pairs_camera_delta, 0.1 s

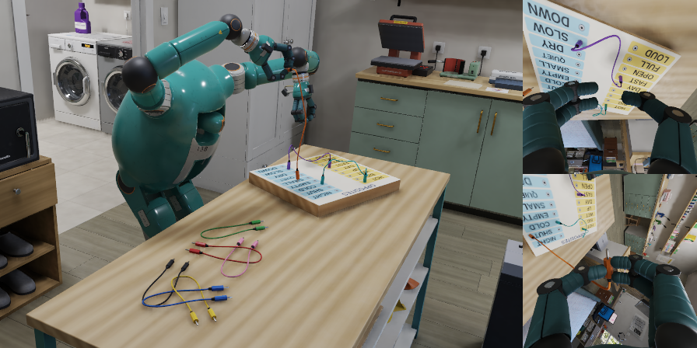R 84 -319 1618, 74 41 53, 41 -90 14, 5, tips 0 -13 130, 12 9 132, -12 9 131. L 166 -190 1926, 17 96 20, 56 -26 78, 29, tips 0 24 130, 12 -22 131, -12 -23 130. Base. Camera 705, 6 -93 -35

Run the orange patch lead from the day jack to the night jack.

R: position x=+32 y=+9 z=+21 rotation rx=+0.0 ry=+0.0 rz=-0.1 grip=-5 thumb thumb_x=+0 thumb_y=+17 thumb_z=-14 index index_x=+0 index_y=-13 index_z=-8 middle middle_x=+0 middle_y=-12 middle_z=-7 | L: position x=-27 y=+23 z=-45 rotation rx=-1.1 ry=+4.1 rz=+0.4 grip=+1 thumb thumb_x=+0 thumb_y=+0 thumb_z=+0 index index_x=+0 index_y=+0 index_z=+0 middle middle_x=+0 middle_y=+0 middle_z=+0 | base forward=+0 left=+0 turn_left=+0.0
